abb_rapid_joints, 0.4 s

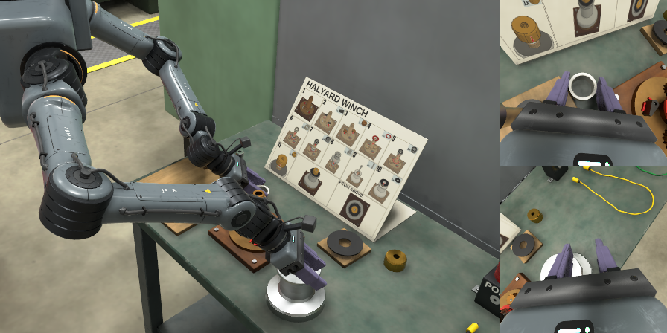R joints 102 90 -124 108 -28 -29 -68, 512 -556 157, 67 -23 -71, -33 -94 0, 43. L joints 56 8 -99 85 -10 -68 -78, 527 -107 31, 75 -14 -64, -19 -98 0, 50. Torso joints 487. Base. Camera 121 -1312 1050, 24 77 -60, 96 -27 3
T_ROB_R: MoveAbsJ [102.0,90.4,-123.8,108.1,-28.1,-29.5,-67.7], vmax, fine, tool0;
T_ROB_R: g_MoveTo 43.4;
T_ROB_L: MoveAbsJ [56.0,7.6,-99.4,84.8,-9.9,-67.8,-77.6], vmax, fine, tool0;
T_ROB_L: g_MoveTo 50.4;
Set_torso [487.1];
Set_base [0.0,0.0,0.0];

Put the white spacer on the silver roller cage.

T_ROB_L: MoveAbsJ [55.6,8.5,-96.0,87.1,-13.1,-68.8,-78.4], vmax, fine, tool0;
T_ROB_L: g_MoveTo 39.9;
Set_base [-0.1,0.0,0.0];
